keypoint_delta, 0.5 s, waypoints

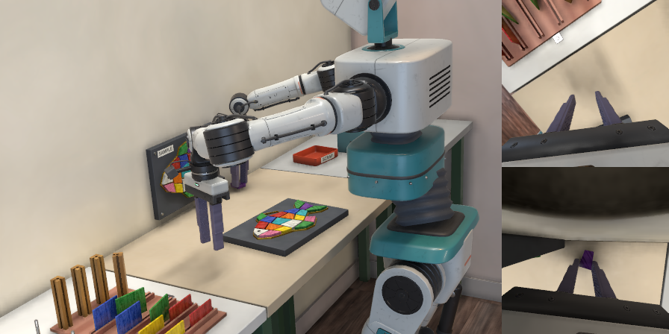R -91 721 2144, -8 99 7, 62 0 78, 31. L -147 676 1569, 0 100 0, -58 0 81, 49. Base. Camera 751, -2 30 95, 100 8 0

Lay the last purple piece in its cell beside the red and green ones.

R516465422501499527519499484 L500500500 B500500500
